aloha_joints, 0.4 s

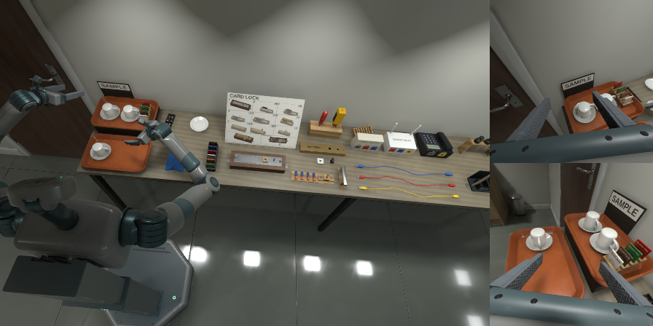R joints 45 22 -42 106 -119 69 -10, 652 39 142, 32 73 -60, 91 -41 -1, 128. L joints 65 55 -42 114 55 -74 -146, 734 313 342, 80 -20 -57, -25 -97 0, 94. Torso joints 701. Base. Camera -195 -528 1427, 49 -2 -87, 7 -100 6
[1.134, 0.958, -0.740, 1.994, 0.961, -1.288, -2.546, 0.74, 0.779, 0.387, -0.734, 1.855, -2.072, 1.196, -0.179, 1.00, 0.701, 0.000, 0.000, 0.000]

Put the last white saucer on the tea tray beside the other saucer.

[1.133, 0.958, -0.740, 1.994, 0.960, -1.288, -2.546, 0.74, 0.720, 0.524, -0.620, 1.862, -2.148, 1.173, -0.082, 1.00, 0.701, 0.000, 0.000, 0.000]
